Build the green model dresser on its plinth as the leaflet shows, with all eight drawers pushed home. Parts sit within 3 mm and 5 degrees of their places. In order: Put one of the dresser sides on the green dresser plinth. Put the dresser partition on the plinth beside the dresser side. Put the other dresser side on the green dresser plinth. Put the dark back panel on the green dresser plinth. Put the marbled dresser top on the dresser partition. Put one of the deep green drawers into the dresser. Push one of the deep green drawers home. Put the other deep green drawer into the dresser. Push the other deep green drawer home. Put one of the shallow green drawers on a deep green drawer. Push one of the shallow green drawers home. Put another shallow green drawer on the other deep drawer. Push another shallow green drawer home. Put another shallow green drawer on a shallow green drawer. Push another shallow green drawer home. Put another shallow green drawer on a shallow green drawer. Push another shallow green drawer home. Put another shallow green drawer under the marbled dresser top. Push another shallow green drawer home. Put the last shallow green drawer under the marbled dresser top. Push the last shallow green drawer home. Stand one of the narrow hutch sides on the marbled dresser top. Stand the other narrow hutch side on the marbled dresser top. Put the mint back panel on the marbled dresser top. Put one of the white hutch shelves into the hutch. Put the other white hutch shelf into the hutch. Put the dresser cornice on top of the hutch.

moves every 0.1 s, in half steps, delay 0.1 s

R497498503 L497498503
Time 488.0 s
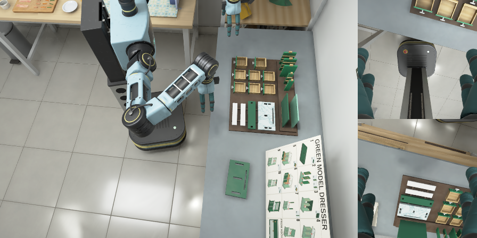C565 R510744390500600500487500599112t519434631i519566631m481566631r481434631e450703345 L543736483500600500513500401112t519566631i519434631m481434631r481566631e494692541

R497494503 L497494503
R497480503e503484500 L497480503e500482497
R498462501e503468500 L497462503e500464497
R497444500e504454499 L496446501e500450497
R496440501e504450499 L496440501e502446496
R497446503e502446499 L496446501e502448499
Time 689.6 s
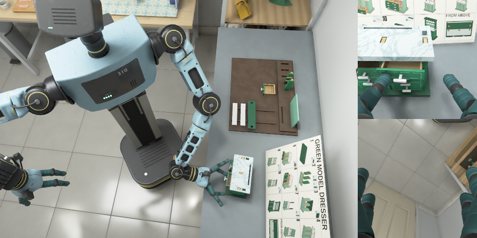C565 R377706289500600500589500546112t519434631i519566631m481566631r481434631e313665329 L529784306592534481479501402112t518592615i519408615m481457631r481543631e511726374

L517500498
L516498500
L511498501
L507500502
L504500502
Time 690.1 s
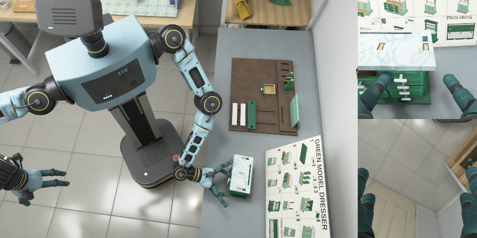C565 R377706289500600500589500546112t519434631i519566631m481566631r481434631e313665329 L533784305592534481479501402112t518592615i519408615m481457631r481543631e512725374

hold
Lm500501500
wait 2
Lm500501501
hold
L492496507500500503500
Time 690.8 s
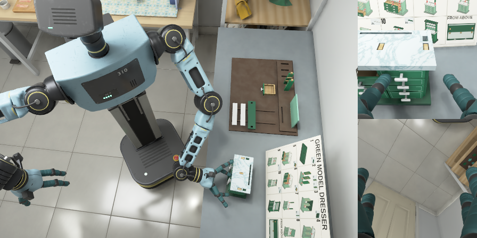C565 R377706289500600500589500546112t519434631i519566631m481566631r481434631e313665329 L533784305592534481479501402112t518592615i519408615m481457631r481543631e512725374

L478492511501500510500
L469480516503500519500
L470466523505500527500m500499499
L477460522506500529500
L484462522505500525500
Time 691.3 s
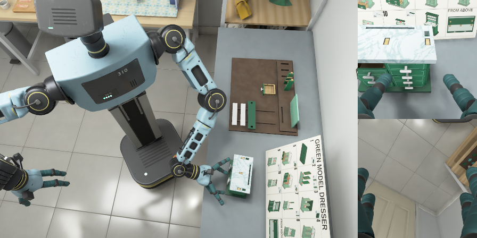C565 R377706289500600500589500546112t519434631i519566631m481566631r481434631e313665329 L528781307587545481479500402112t518592615i519408615m481458631r481543631e516724376

L490474513503500516500
hold
hold
hold
hold
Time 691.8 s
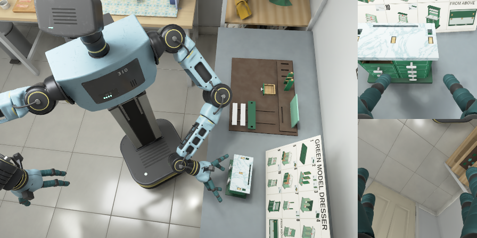C565 R377706289500600500589500546112t519434631i519566631m481566631r481434631e313665329 L526777309583553482479500402112t518592615i519408615m481457631r481543631e521722379

hold
L512492524
L526486546
L544482578
L556482599500498503500
L565486615
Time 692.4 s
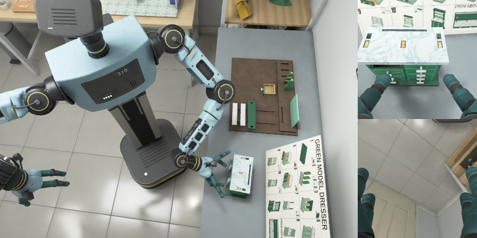C565 R377706289500600500589500546112t519434631i519566631m481566631r481434631e313665329 L530775315583553482479500402112t518592615i519408615m481457631r481543631e526721384

L567492621501496504500
L569496623
L567498621503496503500
L567498621503496503500
L567500621
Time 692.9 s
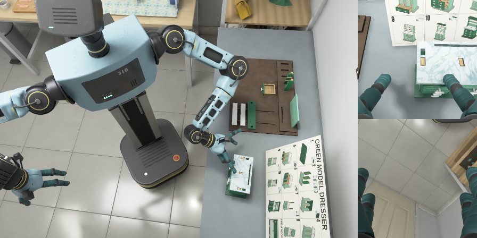C565 R377706289500600500589500546112t519434631i519566631m481566631r481434631e313665329 L543774340581556483480500402112t518592615i519408615m481457631r481543631e539713407

L567500621500496503500
L566500623501494504500
L566498623
L567498621501496504500
L567500621
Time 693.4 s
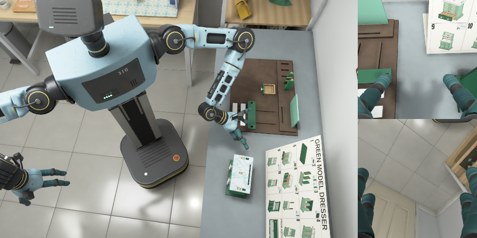C565 R377706289500600500589500546112t519434631i519566631m481566631r481434631e313665329 L558774365580558486483500402112t518592615i519408615m481457631r481543631e543698428

L567500621501496504500
L565504621
L565508621501496504500
L563516620501496504500
L565524618
